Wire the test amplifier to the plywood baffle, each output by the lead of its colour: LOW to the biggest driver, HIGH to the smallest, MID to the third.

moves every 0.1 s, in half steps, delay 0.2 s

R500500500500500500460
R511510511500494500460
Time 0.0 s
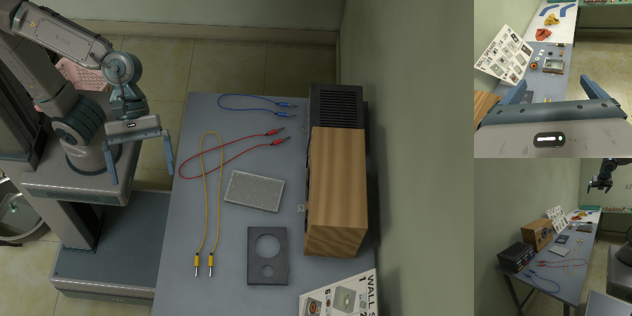C560 R443754383516560422402504483110e355708466

R528524527502486501460
R548542546504476502472
R567558562504464502500
R578570573503456503500
R582572579505452504500
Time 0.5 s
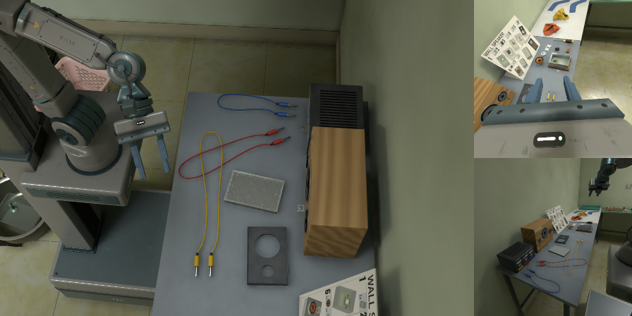C560 R454764394530562427407503464042e355708464

R584574580505452504500
R586572581506454502500
R586572581505454504500
R586570581505454504500
R584572580505452504500
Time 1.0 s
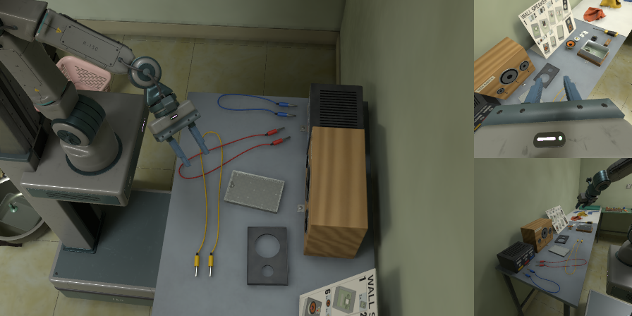C560 R473780412552565444426502433042e364705459

R580572583505452504500
R574572582502454505500
R566570581502454505500
R559568578502456505500
R554564574502458505500
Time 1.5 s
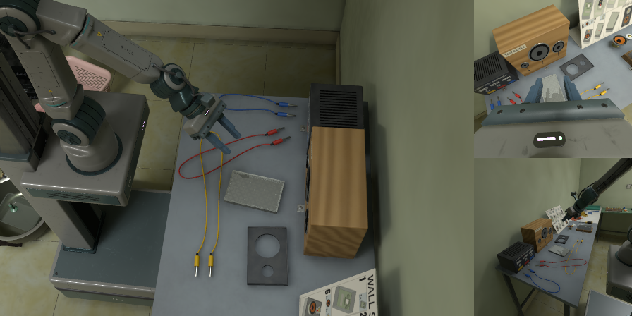C560 R494800435567569473462501407042e386702454

R553562571500458504500
R558566576500456504500e600516463
R561572583500452506500e612528444
R565578583500452506500e622542418
R563582582500450504500e627560403
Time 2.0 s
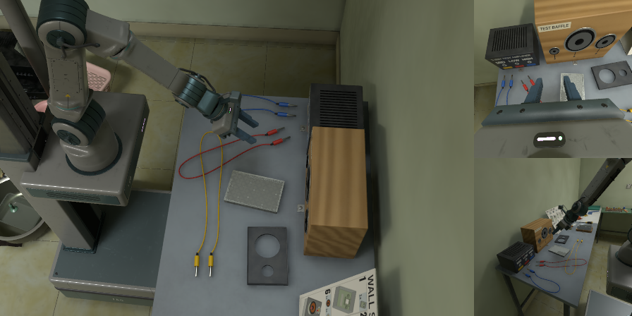C560 R506816453569572497496500400042e411705445

R558586574500452504500e624578398
R551590564498454504500e617592401
R539586548499464502500e600594416
R526578532499474502500e578588431
R515560517500486500500e555572445
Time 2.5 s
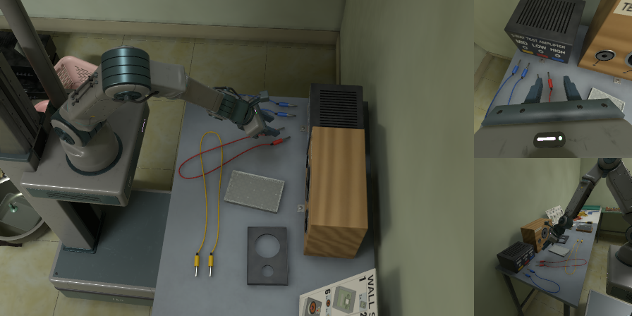C560 R520838471562576522534500406042e441725423

R508544508e536556454
R502526501e518534471
Re507516488
hold
hold
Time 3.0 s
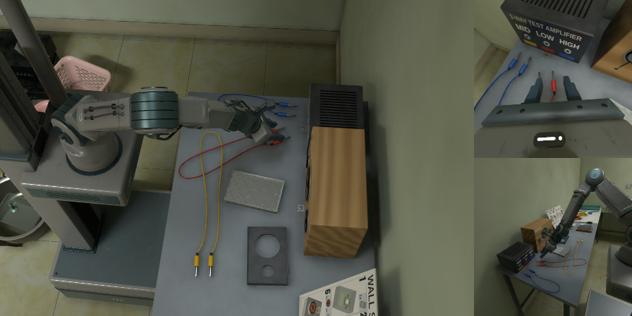C560 R522848473560576526540500408042e450737414

R499524502500498500488e515528485
R499548502e529560462
R499562502500498500500e534572460
R500556500e529562471
R497542501e522544483
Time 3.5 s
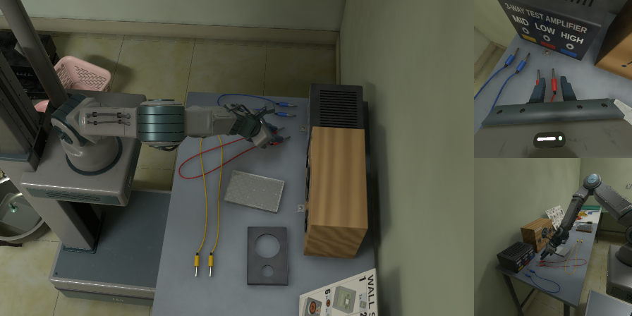C560 R522857473560576527541500409030e454746408

R500528500e513530488
R500514500
hold
hold
R498500499500500500470
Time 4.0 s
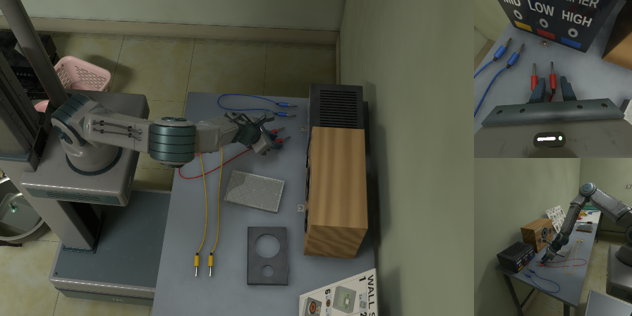C560 R522862473560575527541500409030e458753406

hold
R500500500
hold
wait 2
R500476500500502500500
R500452496500506500500
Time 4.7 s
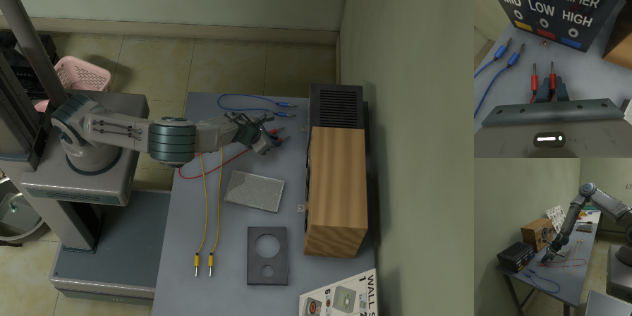C560 R522862473560576527541500409013e458753406

R497426477500514500500
R491418453500520500500
R484428424500526500500
R478452400500528500500
R477476387500528500500
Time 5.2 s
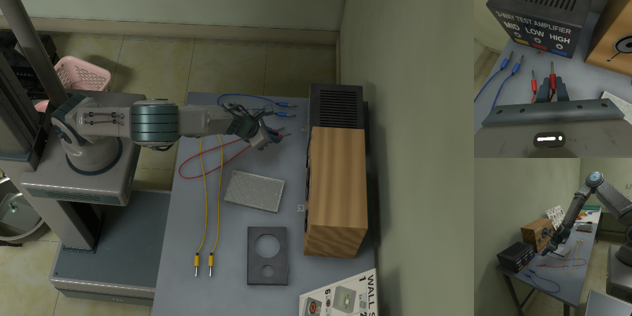C560 R520846465563575519528500404013e446736409

R477494382500528500500
R479506383498528499500
R484512385498528499500
R493520396500524500500
R507526410500520500500
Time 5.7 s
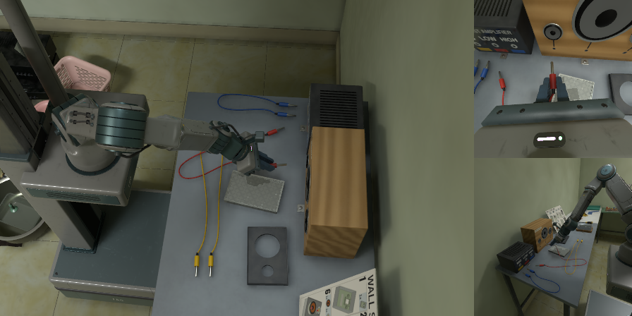C560 R515844435566575502504499400013e432732399

R521532437500514500500
R530532463500508500500
R529528486
R522520494
R513510499
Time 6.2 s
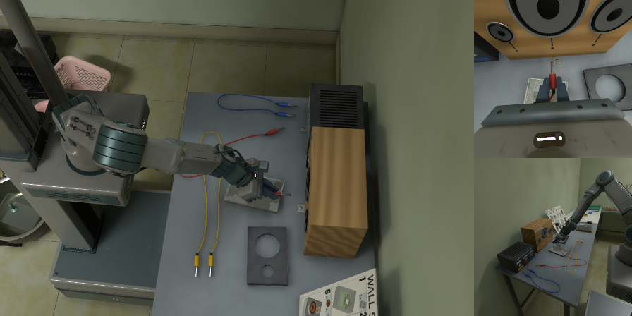C560 R520852421566575496493500400013e434739392

hold
hold
hold
R513500499500502500500
R528498496
R534500497
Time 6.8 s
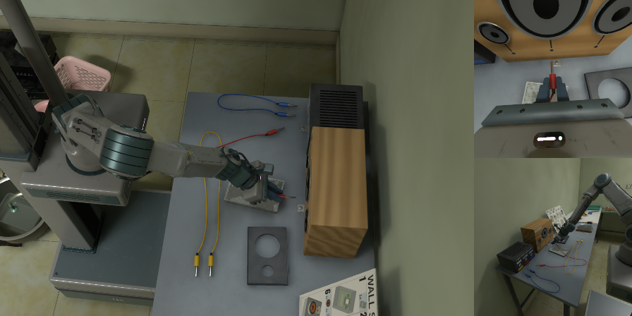C560 R523853421566575495492500400013e436741393

R531498498
R525498497498502499500
R523498497
R520500498
R520500498
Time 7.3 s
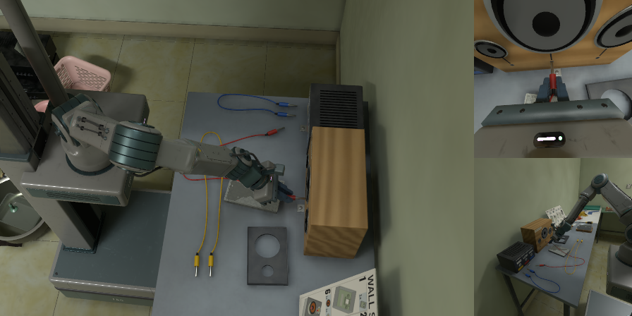C560 R530853420566575494491499400013e441742396

R518500499
R518498499
R520498499
R518498499501500498500
R520498498
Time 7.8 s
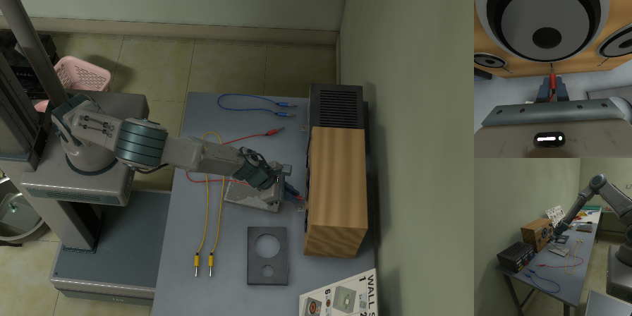C560 R534853420565576494491500400013e443742398

R523498497
R528498496
R529496497498500495500
hold
R522496498
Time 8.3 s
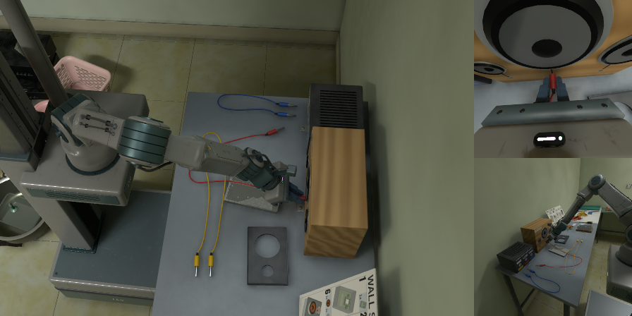C560 R536853419565576494491500400013e445743400

hold
hold
R506498500499500497500
R495500502
R493500501
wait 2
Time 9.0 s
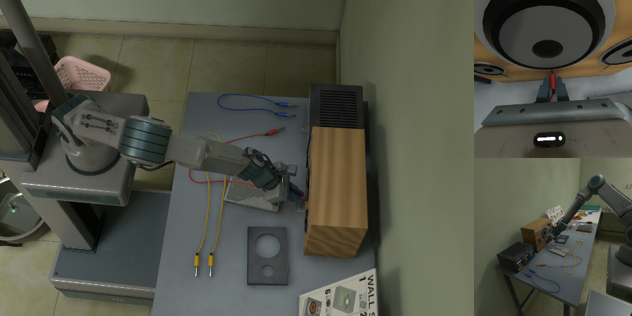C560 R536853419566575494491499400013e444743398

R494498504501500503529
R497496503
hold
R498494499
R487484501498500499500
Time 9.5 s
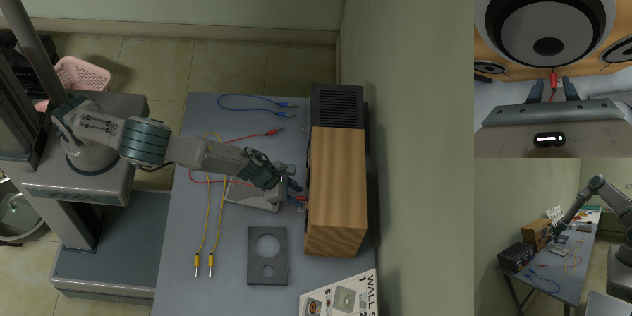C560 R536852420565576494491500400042e444742399

R473468508
R456452527499492497500
R448446552500484500500e451450510
R452458584500476500500e466460519
R465476607502474501500e491474527
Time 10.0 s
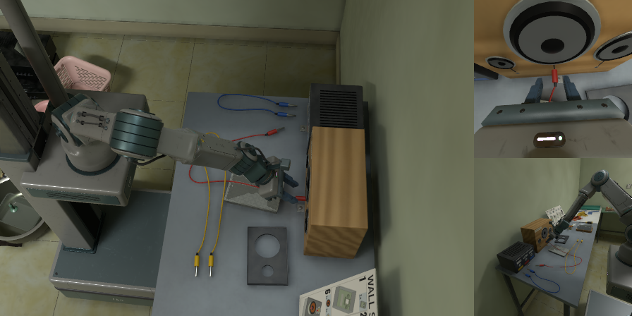C560 R529845423566575496495499400042e437734401

R477494618501474503500e514488529
R484500619499474502500e525498530
R485504621500474500500e530504532
R485504619500474500500e534506533
R485508615502474501500e536508532
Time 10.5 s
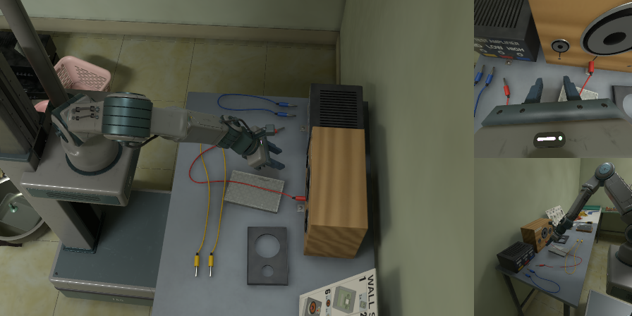C560 R521841451565575510517498401042e439731408

R487512605502476501500e539514531
R488518588502480501500e538520524
R491522570500484500500e536524517
R493526543e532528507
R497524523500496500500e524526499
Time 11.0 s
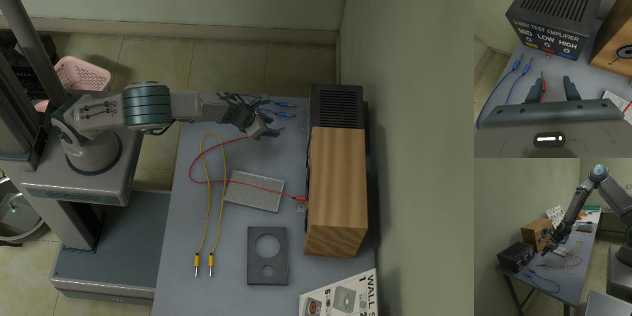C560 R517845479561576524538499407042e449734416

R499516508
hold
hold
hold
R501524503500498500488
